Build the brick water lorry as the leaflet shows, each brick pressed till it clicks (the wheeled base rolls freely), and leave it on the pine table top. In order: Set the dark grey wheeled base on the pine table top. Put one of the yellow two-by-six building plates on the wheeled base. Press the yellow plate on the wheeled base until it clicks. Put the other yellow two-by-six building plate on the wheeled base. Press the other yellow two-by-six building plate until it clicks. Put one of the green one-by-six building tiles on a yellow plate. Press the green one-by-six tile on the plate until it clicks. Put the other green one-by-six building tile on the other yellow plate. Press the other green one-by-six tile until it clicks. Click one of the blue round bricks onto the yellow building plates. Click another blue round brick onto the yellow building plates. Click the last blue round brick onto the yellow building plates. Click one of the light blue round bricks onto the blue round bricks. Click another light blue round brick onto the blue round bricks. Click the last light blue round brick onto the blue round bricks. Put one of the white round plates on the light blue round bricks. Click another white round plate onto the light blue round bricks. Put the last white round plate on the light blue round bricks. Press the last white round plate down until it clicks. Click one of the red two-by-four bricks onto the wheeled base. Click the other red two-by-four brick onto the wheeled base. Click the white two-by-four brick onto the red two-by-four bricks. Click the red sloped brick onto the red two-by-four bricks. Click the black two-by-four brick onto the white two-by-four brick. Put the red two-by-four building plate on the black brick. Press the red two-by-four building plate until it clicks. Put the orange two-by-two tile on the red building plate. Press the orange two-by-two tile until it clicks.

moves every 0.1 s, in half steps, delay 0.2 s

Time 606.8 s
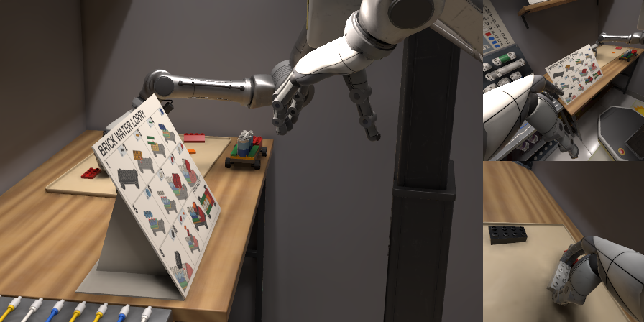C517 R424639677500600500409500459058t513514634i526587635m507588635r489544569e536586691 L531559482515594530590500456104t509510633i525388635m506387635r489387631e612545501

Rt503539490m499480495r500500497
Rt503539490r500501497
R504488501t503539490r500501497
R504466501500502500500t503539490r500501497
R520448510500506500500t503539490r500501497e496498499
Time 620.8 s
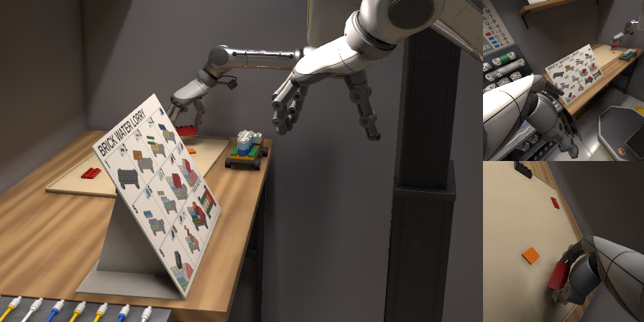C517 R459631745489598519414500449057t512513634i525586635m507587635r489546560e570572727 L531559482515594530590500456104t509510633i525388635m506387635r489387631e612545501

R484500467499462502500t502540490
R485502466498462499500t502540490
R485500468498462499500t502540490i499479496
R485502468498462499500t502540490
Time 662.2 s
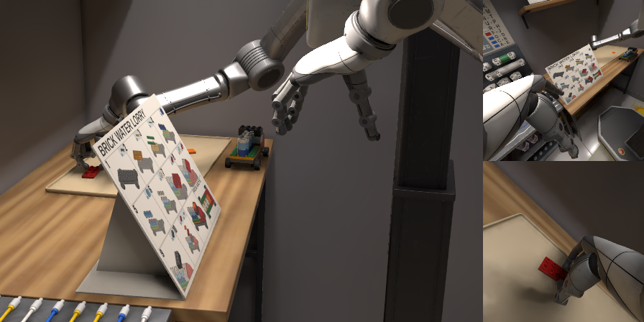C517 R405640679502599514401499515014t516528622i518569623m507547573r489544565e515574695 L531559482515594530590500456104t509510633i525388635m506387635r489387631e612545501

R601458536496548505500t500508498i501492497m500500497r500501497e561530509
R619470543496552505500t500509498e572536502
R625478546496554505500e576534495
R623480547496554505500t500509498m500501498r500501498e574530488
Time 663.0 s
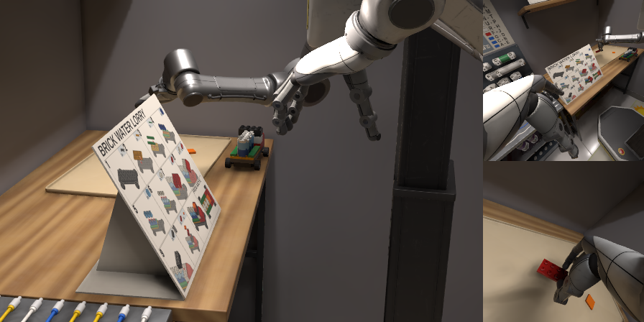C517 R444623693499600506431495572014t516529622i518569624m507548568r489547560e548587699 L531559482515594530590500456104t509510633i525388635m506387635r489387631e612545501

R625482546497554503500t500509498e562514472
R625482546496554505500t500509498e560512471
R628484546496554505500t500509498e559508469
R628488546496554505500t500508498e558508458
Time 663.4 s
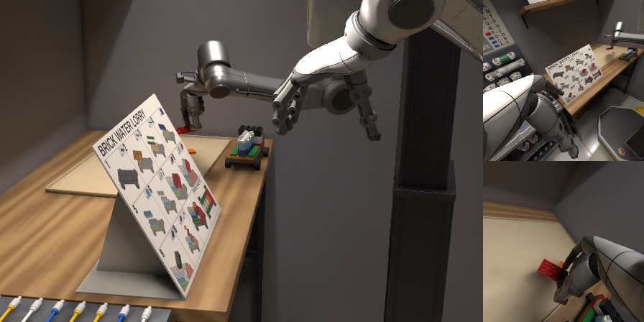C517 R470617703496600504464495593014t516529623i518569624m507549568r489547560e567590694 L531559482515594530590500456104t509510633i525388635m506387635r489387631e612545501

R623494545497552503500t500508497e550514422
R620502545497550503500t500508497e544512416
R600512535499540502500t500508497e535502448
R573518527500524500500t500508498e527496478
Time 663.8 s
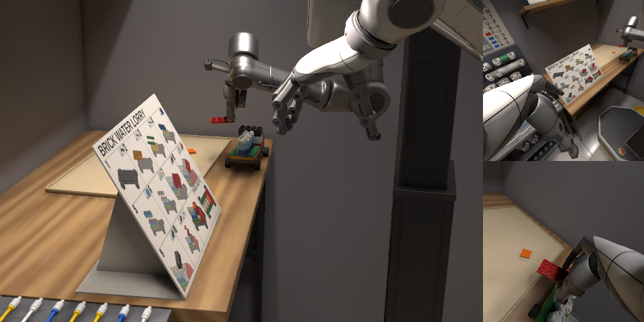C517 R496614712492600502502498600014t516529623i518569624m507549568r489547560e585592683 L531559482515594530590500456104t509510633i525388635m506387635r489387631e612545501

R542518516501512498500t500508498e510498495
R519510506t500505499i501495498e490504502
Rt500504499i501496499m500500501r500499501
Rt500504499m500499502r500499503
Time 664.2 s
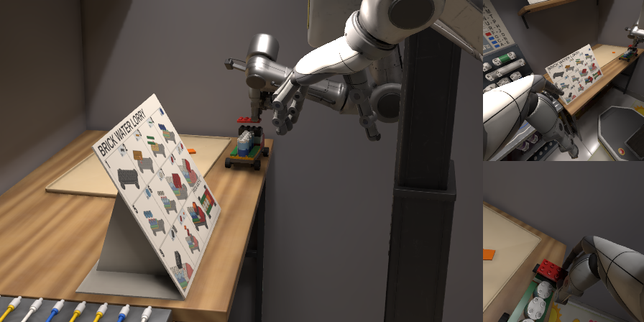C517 R511616718491600502522500597014t516528622i518569624m507549568r489547560e595591676 L531559482515594530590500456104t509510633i525388635m506387635r489387631e612545501

Rt500504499m500499503
Rt499504499
Rt499504499m500500502r500499501
R502504501t499504499
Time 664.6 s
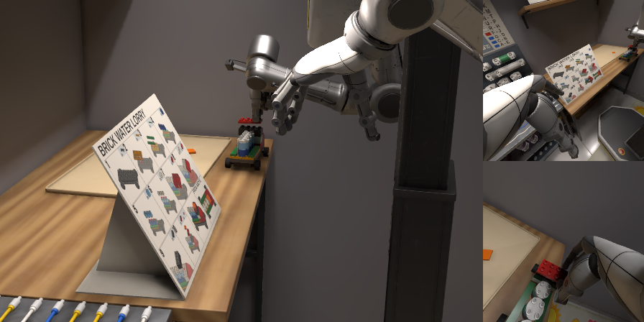C517 R512616718492600503523499597014t516528622i518569624m507548570r489546562e595591676 L531559482515594530590500456104t509510633i525388635m506387635r489387631e612545501

hold
R502504501
hold
hold
hold
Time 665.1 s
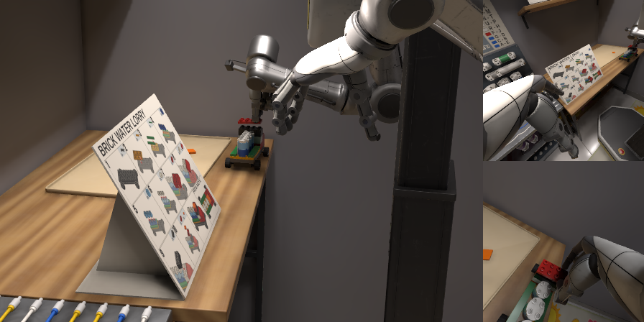C517 R512616718492600503523499597014t516528623i518569624m507548572r489545563e595591676 L531559482515594530590500456104t509510633i525388635m506387635r489387631e612545501

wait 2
R506510502499502507500
R509516505498504511500
R509514505
R506512502
R502510501
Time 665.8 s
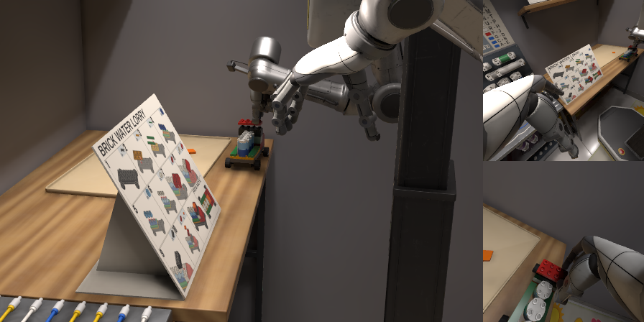C517 R512618718488599502524501597014t516528623i518569624m507548572r489545563e597591674 L531559482515594530590500456104t509510633i525388635m506387635r489387631e612545501

hold
hold
hold
R504508501
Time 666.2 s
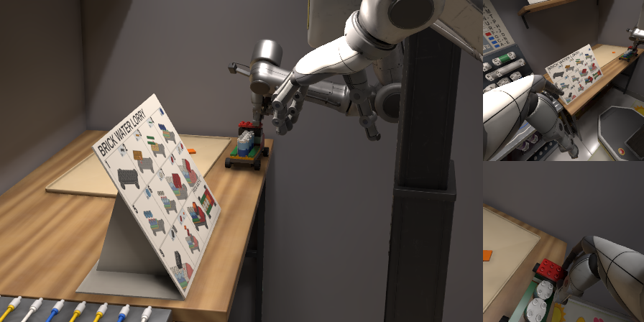C517 R512619719487599502525501597014t516528623i518569624m507548572r489545563e598591674 L531559482515594530590500456104t509510633i525388635m506387635r489387631e612545501

R504512501
R502508501
Rt499505498i500496498r500500501
R504506501t500505498i501495498r500501500
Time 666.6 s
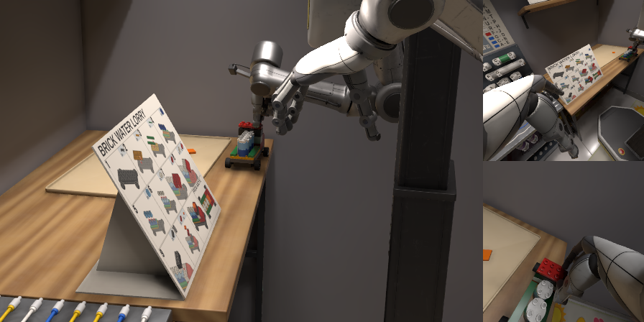C517 R512620719487599502525501597014t516528622i518569624m507548572r489545563e598591673 L531559482515594530590500456104t509510633i525388635m506387635r489387631e612545501

R507506501t500506499i501494498m500500499r500501499
R504504501t500507499i501494498m500501497r500501498
R502504501t500508498i501493497r500501498
Rt500509498i501492497r500501498
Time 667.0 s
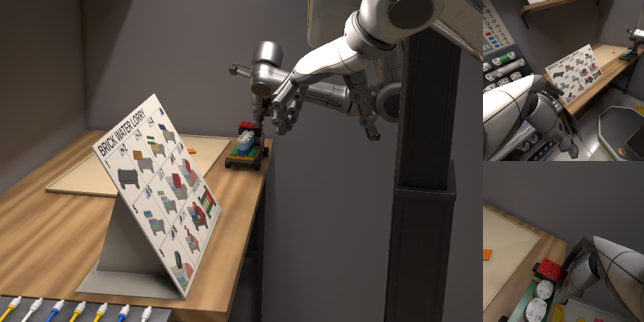C517 R513620719487599502525501597014t516528622i519569623m507548571r489546563e599591673 L531559482515594530590500456104t509510633i525388635m506387635r489387631e612545501

Rt500509498m500500499
Rt500509498m500500499
Rt500509498r500500499
Rt500507499i501494498
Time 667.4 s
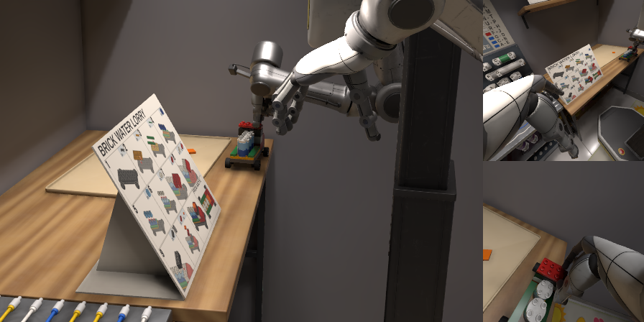C517 R512620719487599502525501597014t516528622i519569624m507549569r489547561e598591673 L531559482515594530590500456104t509510633i525388635m506387635r489387631e612545501

Rt500502499i500498499
R502502501t500499500i500501500m500500501r500500501
hold
R502498501t500498500i500502500
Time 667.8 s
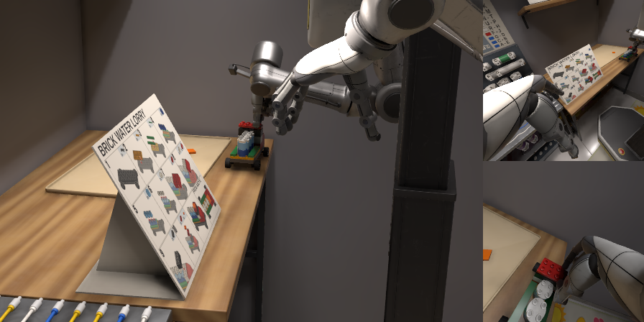C517 R512620719487599502525501597014t516528622i519569624m507549568r489547560e598591673 L531559482515594530590500456104t509510633i525388635m506387635r489387631e612545501

R504488501t499497500i499504500m500499502r500499502
R504482501t499495500i499507500m500499506r500498505
R504488501t500497500i499506500m500500506r500497507
Rt500499500i499504500m500500507r500498507
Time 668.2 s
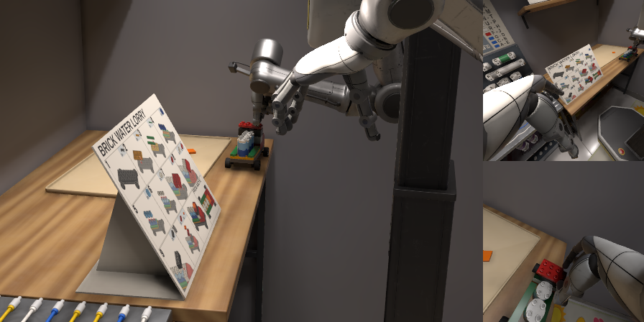C517 R512618719487599502525501597018t516526622i518572624m507548570r489546562e598591673 L531559482515594530590500456104t509510633i525388635m506387635r489387631e612545501

R502502501m500499506r500499505
Rr500500503
R502502501500496500500t500502500i500498500r500500502
R500502503501478498500t501505500i501495500e503494532
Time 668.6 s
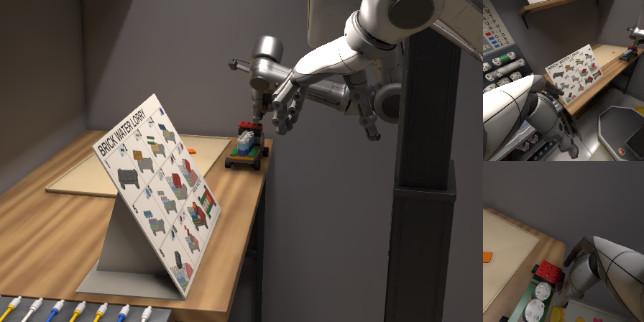C517 R512617718487599502525501597022t515524622i517577624m507547579r489543570e598591673 L531559482515594530590500456104t509510633i525388635m506387635r489387631e612545501

R497502503503458497500t501505500
R499504504503448497500t501505500i501495500
R499504504503446497500t501505500i500495500
R499504504503446497500t501505500i500495500e533468569
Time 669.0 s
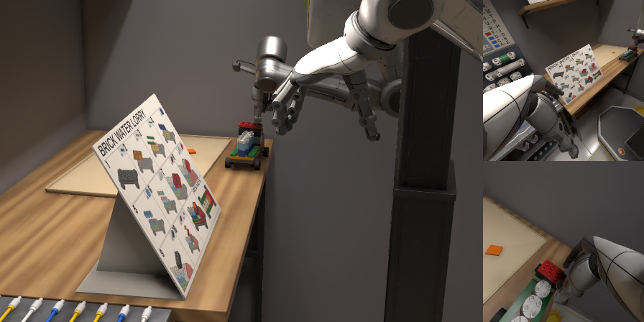C517 R511617719489599501504499600015t516528622i518572624m507547580r489543571e602589678 L531559482515594530590500456104t509510633i525388635m506387635r489387631e612545501

R497504503501446498500t501505500i500495500
R497504503500446497500t501505500i501495500
R497502503501446496500t501505500i501495500
R497502503503444497500t501505500i501495500e515452580
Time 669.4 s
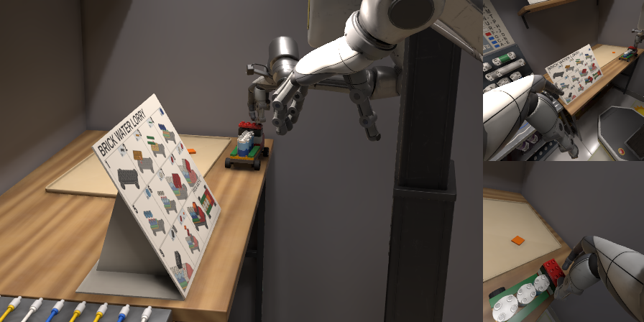C517 R510617719492600499465498594006t517534622i518567624m507547580r489543571e613581691 L531559482515594530590500456104t509510633i525388635m506387635r489387631e612545501

R497504503501444498500t501505500i500495500
R497504503501446498500t501505500i500495500
R497502503501446498500t501505500i500495500
R497502503501446498500t501505500i501495500e489436589
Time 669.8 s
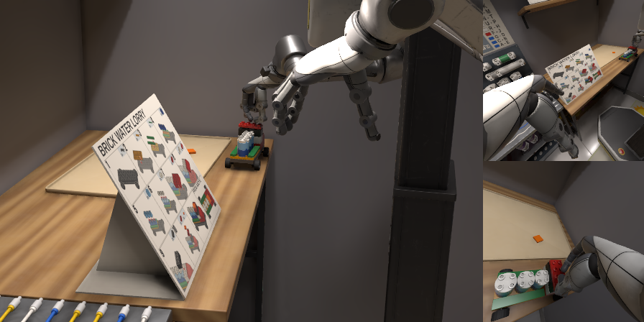C517 R509618719496600499431498572000t518540622i519561624m507547580r489543571e620569706 L531559482515594530590500456104t509510633i525388635m506387635r489387631e612545501

R499502504500446497500t500503499i500497498
R499504504501446496500t501511496i502489494m500500498r500500497
R499504504503450497500t502514494i503486492m500500496
R500502503500468500500t501508497i502492496r500500497
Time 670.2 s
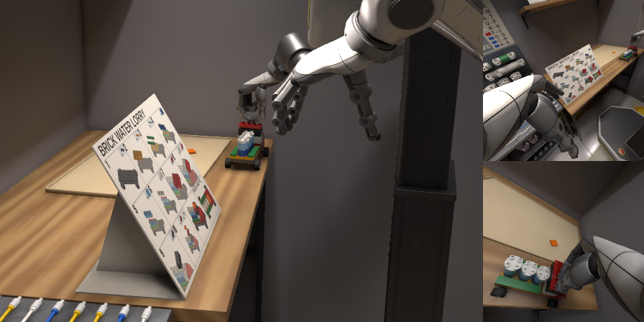C517 R508618719499600499408499539000t519544622i519557624m507547580r489543571e621555723 L531559482515594530590500456104t509510633i525388635m506387635r489387631e612545501

Rt500501499i500498499m500500497r500500497
Rm500500497r500500497
R504506501i500499499m500500497r500500497
R502518501500500500500m500501497r500501498
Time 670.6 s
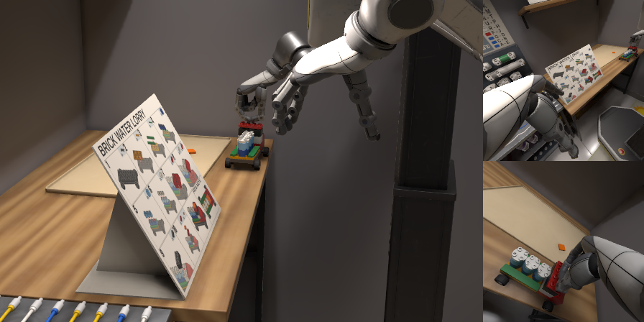C517 R508618720500600500402500521000t519544622i520557623m507547575r489544567e619546732 L531559482515594530590500456104t509510633i525388635m506387635r489387631e612545501

R502530501m499501499
R503532503
R506536502t502511497i502491496m500500501r500500501
R506534502t504519493i504482490r500501500
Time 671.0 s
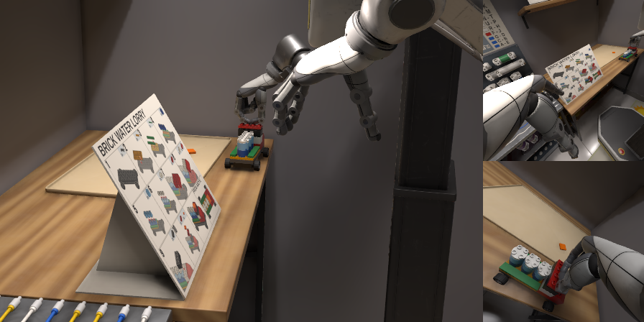C517 R507620719499600500402499521000t519544621i520556622m507548572r489544565e618547731 L531559482515594530590500456104t509510633i525388635m506387635r489387631e612545501

Rt505524490i505478486m500500498r500501498
Rm500500497
Rm500500497r500501497
Rt503524490m500500497r500501497
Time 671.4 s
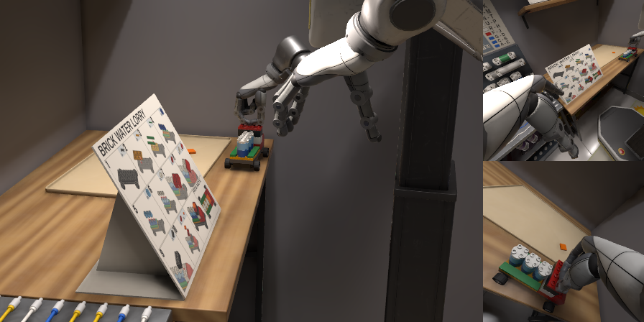C517 R507620719499600500402499521000t519545619i520555621m507548572r489545564e618548730 L531559482515594531590500456104t509510633i525388635m506387635r489387631e612545501

Rt503524490i505479487
R507520504t501519493i503484491m500501500r500499500
R507504504t499502500i500500499m500499505r500498505
R507498504t497486502i498515502m500497507r500497508
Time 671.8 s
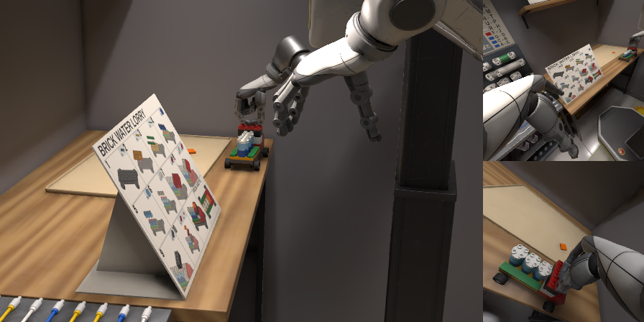C517 R507620719499600500402499521000t519545619i520555621m507548569r489546561e618548731 L531559482515594531590500456104t509510633i525388635m506387635r489387631e612545501

Rt497482502i497518502m500499509r500497508
Rr500499506
Rt498490501i498510502
R503502503i499504500m499501502
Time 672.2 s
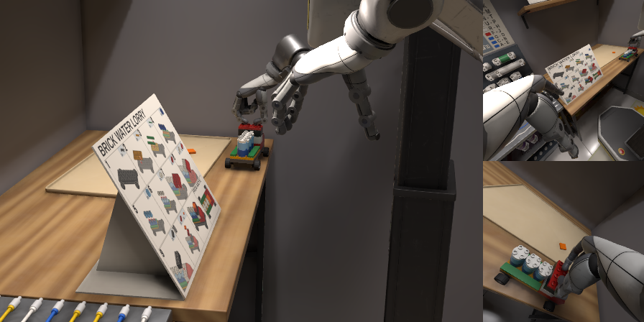C517 R507620720500600500402500521009t517532622i518569623m507546577r489543569e618547731 L531559482515594530590500456104t509510633i525388635m506387635r489387631e612545500

Ri500502500
hold
hold
R502492501t499496500i499504500
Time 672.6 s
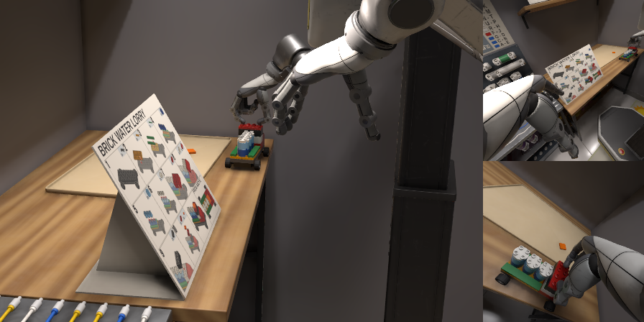C517 R508620720500600500402500521018t516527622i517574623m506547580r489543571e619547731 L531559482515594530590500456104t509510633i525388635m506387635r489387631e612545500

R497482503500502500500t499491500i499508500
R475476507501514498500t498490502i498510502
R447476512503530497500t499493502i500507502
R425486516504542495500i500503502
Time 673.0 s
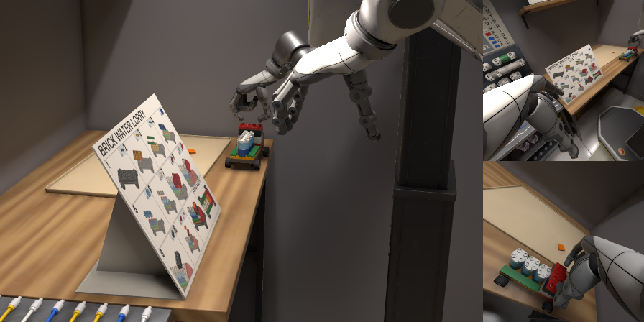C517 R507617720500600500403500523026t515521622i517580623m506547580r489543571e618546732 L531559482515594530590500456104t509510633i525388635m506387635r489387631e612545500

R413498517507550495500e373600481
R410514517507554495500e359600469
R415528515507554495500
R420544515507554495500
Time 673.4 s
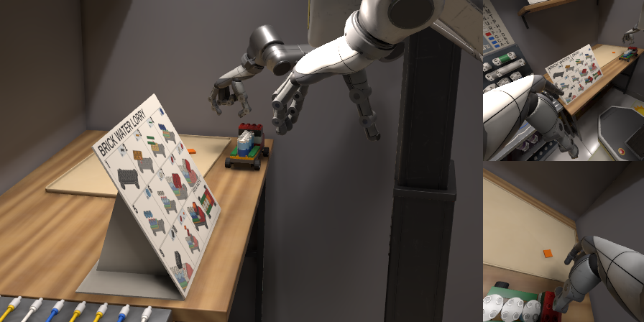C517 R490614723504600503415502553033t514516624i516585626m506547580r489543571e602561729 L531559482515594530590500456104t509510633i525388635m506387635r489387631e612545500

R426554515508554494500
R429560514508554494500t500501500
R434560511507552495500e365538442
R451554507505540497500e391522455
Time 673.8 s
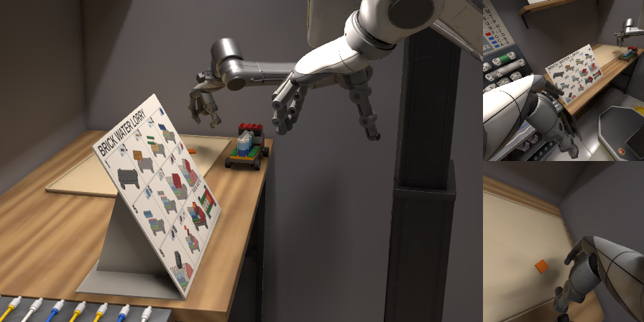C517 R473624727509599504443502582034t514516624i516585626m506547580r489543571e577578718 L531559482515594530590500456104t509510633i525388635m506387635r489387631e612545501

R472546505505526497500e424512465
R490530502504514498500
hold
R504502501502500501500
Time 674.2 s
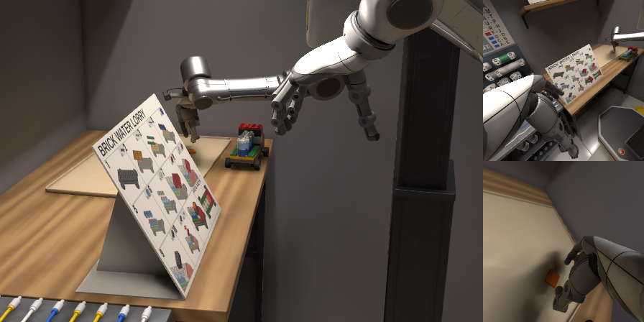C517 R464634728514599504466501594032t514517624i516585626m506547580r489543571e558584709 L531559482515594530590500456104t509510633i525388635m506387635r489387631e612545501

hold
hold
hold
hold
hold
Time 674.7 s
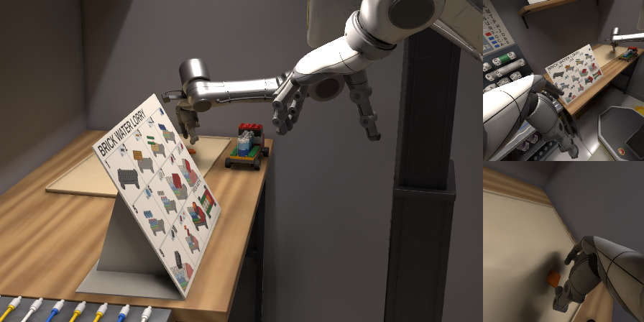C517 R464635728513599505467500594032t514517624i516585626m506547580r489543571e557584708 L531559482515594530590500456104t509510633i525388635m506387635r489387631e612545501

R502520501t501502498i500497498
R503536500499498502500t501504498i500495498
R503538500
R503534500i500496499
R504524501t500502500i500496500
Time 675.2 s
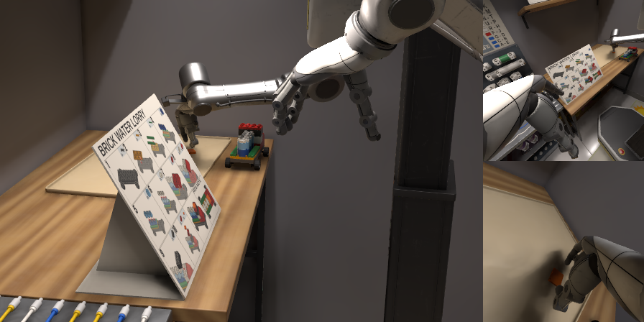C517 R463638728513599505466500594029t514519623i516582624m506547580r489543571e557584707 L531559482515594530590500456104t509510633i525388635m506387635r489387631e612545501

R503514503i501495500
Rt500502500i500495500
R503506500t501504500i501495500
Rt501504500i501495500
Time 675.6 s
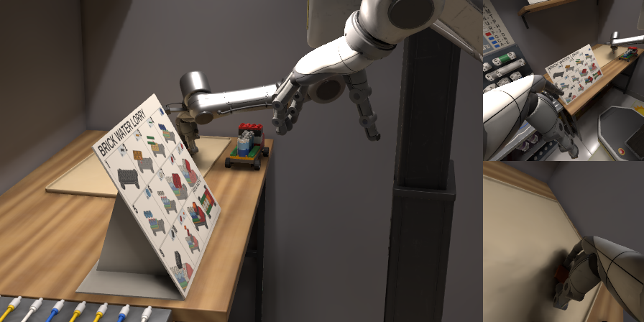C517 R463643728513599505466500594024t515522622i517577624m506547580r489543571e557585706 L531559482515594530590500456104t509510633i525388635m506387635r489387631e612545501

Rt501504500i501495500
Rt501504500
Rt501505500i500496500
Rt500501500i500496500
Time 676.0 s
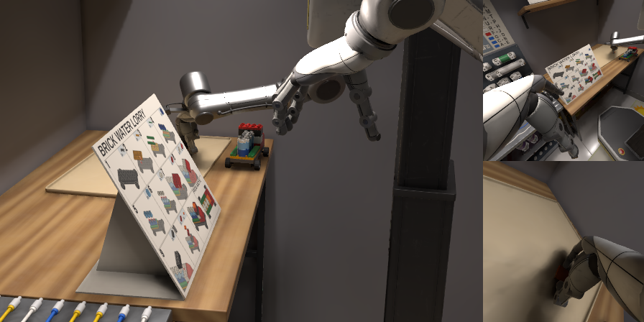C517 R463643728513599505466500594018t516526622i518573623m506547580r489543571e557585706 L531559482515594530590500456104t509510633i525388635m506387635r489387631e612545501

Rt500501500i500498500
Rt500504499i501496499m500500498r500501498
Rt500504499m501500496r500500497
Rt500505499i500495499r500500497
Rt500505499m500500497r500500497
R503498500t500504499m500500497r500501497
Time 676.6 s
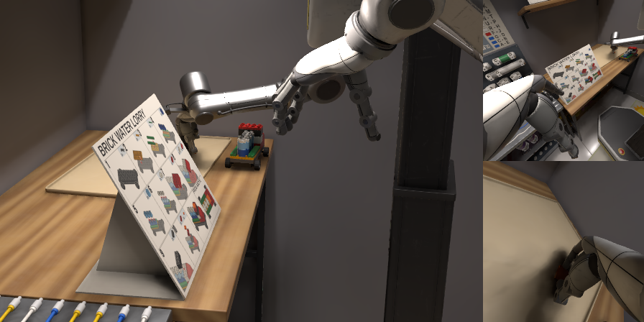C517 R463643728513599505466500594014t516529622i518571623m507547577r489543569e557585706 L531559482515594530590500456104t509510633i525388635m506387635r489387631e612545501

R503490500t500504499i501496499
R504474501500494500500t500505499i501495499m500500498r500501498
R507454501499488502500e497486524
R523436499493474505500t500506499i501495498m500501498r500501498
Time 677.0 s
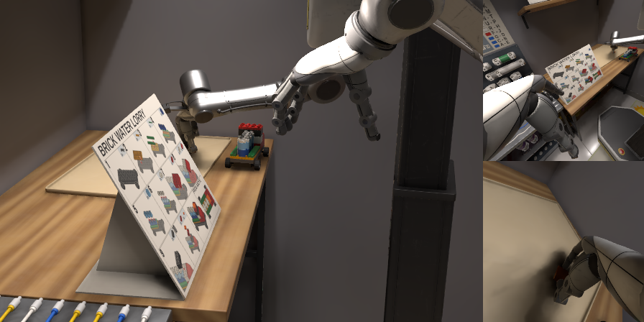C517 R463641728513599505465500594013t516529622i518570623m507547574r489544566e557585706 L531559482515594530590500456104t509510633i525388635m506387635r489387631e612545501

R545420497491456508500t500506499i501494498m500500497r500501497
R568416493489446509500t500507498i501493497m500500497
R583420488489444509500t500508498i501492497m500500497r500501497e604442570
R594436484489442509500t500508498m500501498
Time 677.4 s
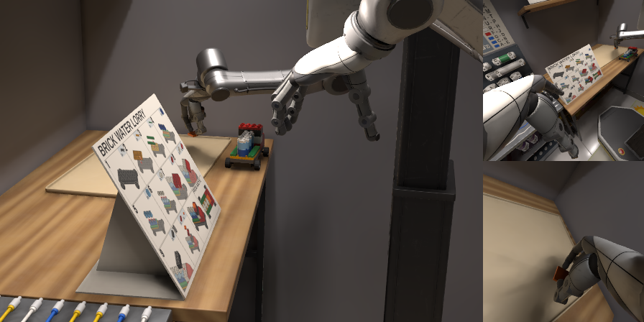C517 R469626727508600503444502583013t516529622i518570624m507548571r489546563e568581714 L531559482515594530590500456104t509510633i525388635m506387635r489387631e612545501

R604454482489442509500t500508498m500501498
R609476482489444509500t500508498
R612494482488444508500t500508498
R595506483488454508500
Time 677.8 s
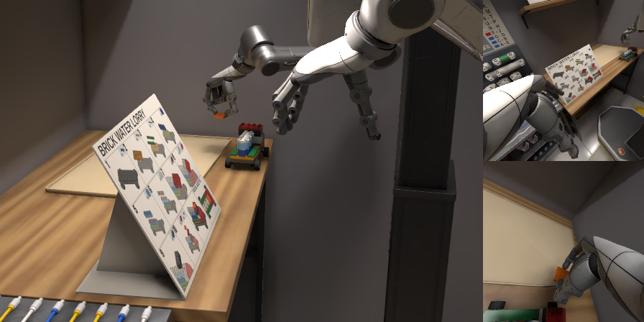C517 R489613723501600499415501552014t516529622i518570624m507548568r489546561e597566727 L531559482515594530590500456104t509510633i525388635m506387635r489387631e612545501

R572514488492470506500
R541516496495484503500
R517510499t500507498i501493497
Rt500505499i500495498
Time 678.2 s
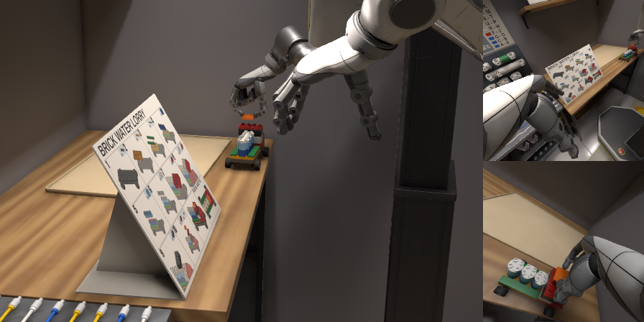C517 R506614720497600493403499525014t516529622i518570624m507548568r489546561e619546731 L531559482515594530590500456104t509510633i525388635m506387635r489387631e612545501

Rt500503499i500497499m500500501r500500501
Rt500504499m500499503r500499502
Rt500504499
Rt500504499m500499503r500499502
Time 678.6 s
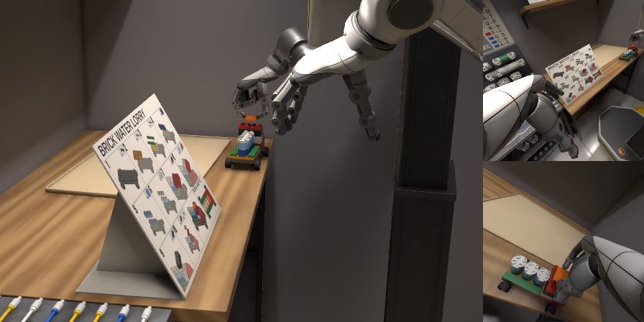C517 R507615719497600492403500524014t516529622i518570624m507548568r489546561e620545731 L531559482515594530590500456104t509510633i525388635m506387635r489387631e612545500

hold
hold
R502510501493504502500
R503516500486506504500
R503516500
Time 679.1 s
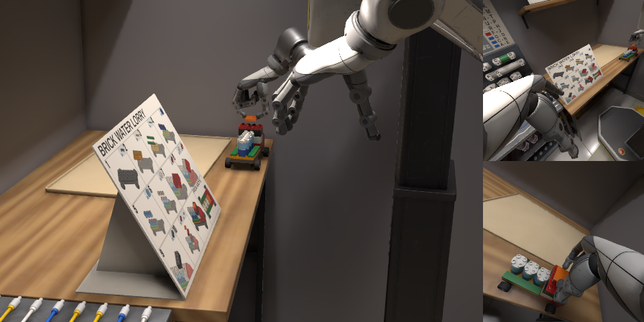C517 R507615720497600492403500524013t516529622i518570624m507547572r489545563e620544731 L531559482515594530590500456104t509510633i525388635m506387635r489387631e612545501

R503512500
R503510503
hold
hold
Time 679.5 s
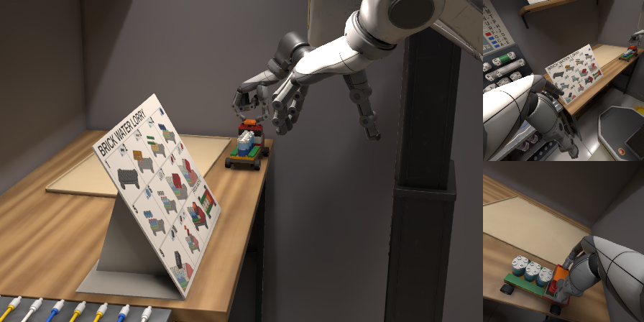C517 R507617719496599486404500527013t516529622i518570624m507547572r489545563e621546730 L531559482515594530590500456104t509510633i525388635m506387635r489387631e612545501

hold
R503506500t500503499r500500501
R503510500
R502508501
R502506501t500504499i501496498
